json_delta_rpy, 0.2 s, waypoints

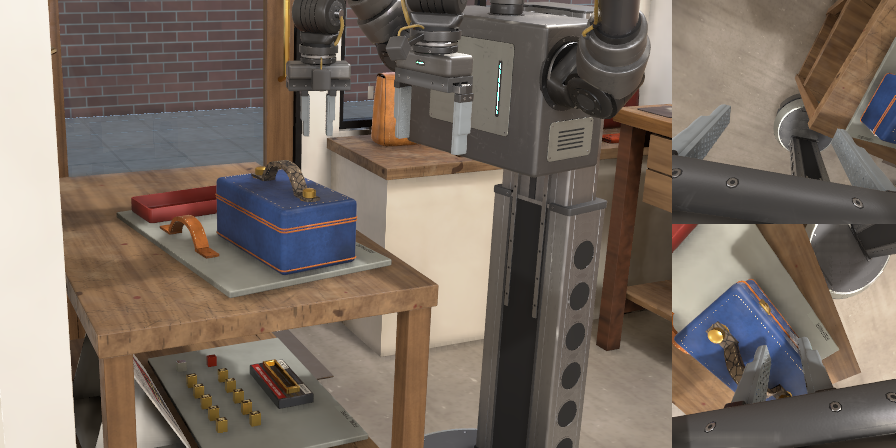R 408 -101 218, 0 0 -100, -89 45 0, 31. L 505 311 292, 0 0 -100, 0 -100 0, 110. Base. Camera 1415 1323 586, -57 -77 -30, -81 59 2

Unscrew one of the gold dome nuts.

{"right": {"position": {"x": 10.9, "y": -8.0, "z": -0.1}, "rotation": {"roll": 0.0, "pitch": 0.0, "yaw": -29.0}}, "left": {"position": {"x": 0.0, "y": 0.2, "z": 0.0}}}
